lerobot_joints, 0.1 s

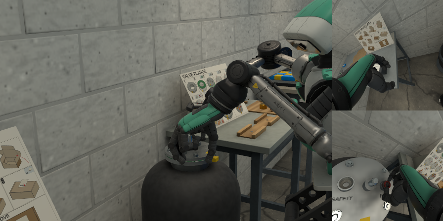R joints 116 50 -125 116 -123 79 -66, 503 -233 43, 0 0 -100, 76 -65 0, 11, tips 17 29 107, 18 63 108, 7 45 63, -10 43 56, -22 41 51. L joints 136 114 -97 137 81 -90 31, 339 399 231, 0 -1 -100, -99 -17 1, 44, tips 15 -17 125, 24 -76 125, 6 -77 125, -10 -40 66, -22 -39 60. Torso joints 252. Base. Camera 121 1210 567, 32 -91 -26, -95 -33 -3
{"right_j1.pos": 116.3, "right_j2.pos": 49.7, "right_j3.pos": -125.0, "right_j4.pos": 115.8, "right_j5.pos": -123.3, "right_j6.pos": 78.7, "right_j7.pos": -66.5, "right_grip.pos": 11, "right_thumb_x.pos": 16.7, "right_thumb_y.pos": 28.7, "right_thumb_z.pos": 107.1, "right_index_x.pos": 17.7, "right_index_y.pos": 63.3, "right_index_z.pos": 108.0, "right_middle_x.pos": 6.6, "right_middle_y.pos": 45.4, "right_middle_z.pos": 62.6, "right_ring_x.pos": -9.8, "right_ring_y.pos": 42.6, "right_ring_z.pos": 55.9, "right_little_x.pos": -21.8, "right_little_y.pos": 41.4, "right_little_z.pos": 51.0, "left_j1.pos": 136.2, "left_j2.pos": 113.9, "left_j3.pos": -96.9, "left_j4.pos": 137.0, "left_j5.pos": 81.1, "left_j6.pos": -90.4, "left_j7.pos": 31.4, "left_grip.pos": 46, "left_thumb_x.pos": 15.1, "left_thumb_y.pos": -17.2, "left_thumb_z.pos": 124.5, "left_index_x.pos": 23.8, "left_index_y.pos": -76.1, "left_index_z.pos": 125.4, "left_middle_x.pos": 6.4, "left_middle_y.pos": -76.7, "left_middle_z.pos": 125.4, "left_ring_x.pos": -9.6, "left_ring_y.pos": -40.4, "left_ring_z.pos": 66.4, "left_little_x.pos": -21.7, "left_little_y.pos": -39.5, "left_little_z.pos": 59.6, "t1.pos": 251.6, "forward.pos": 0.0, "left.pos": 0.0, "turn_left.pos": 0.0}

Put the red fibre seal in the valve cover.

{"right_j1.pos": 115.4, "right_j2.pos": 48.8, "right_j3.pos": -125.3, "right_j4.pos": 115.5, "right_j5.pos": -124.2, "right_j6.pos": 78.7, "right_j7.pos": -65.4, "right_grip.pos": 0, "right_thumb_x.pos": 16.6, "right_thumb_y.pos": 32.7, "right_thumb_z.pos": 105.0, "right_index_x.pos": 18.7, "right_index_y.pos": 58.0, "right_index_z.pos": 105.9, "right_middle_x.pos": 6.6, "right_middle_y.pos": 45.5, "right_middle_z.pos": 62.6, "right_ring_x.pos": -9.9, "right_ring_y.pos": 42.1, "right_ring_z.pos": 56.5, "right_little_x.pos": -21.4, "right_little_y.pos": 41.5, "right_little_z.pos": 50.9, "left_j1.pos": 136.2, "left_j2.pos": 113.9, "left_j3.pos": -96.9, "left_j4.pos": 137.0, "left_j5.pos": 81.1, "left_j6.pos": -90.4, "left_j7.pos": 31.4, "left_grip.pos": 46, "left_thumb_x.pos": 15.1, "left_thumb_y.pos": -17.3, "left_thumb_z.pos": 124.5, "left_index_x.pos": 23.8, "left_index_y.pos": -76.1, "left_index_z.pos": 125.4, "left_middle_x.pos": 6.4, "left_middle_y.pos": -76.7, "left_middle_z.pos": 125.4, "left_ring_x.pos": -9.6, "left_ring_y.pos": -40.4, "left_ring_z.pos": 66.5, "left_little_x.pos": -21.3, "left_little_y.pos": -39.5, "left_little_z.pos": 58.9, "t1.pos": 251.6, "forward.pos": 0.0, "left.pos": 0.0, "turn_left.pos": 0.0}
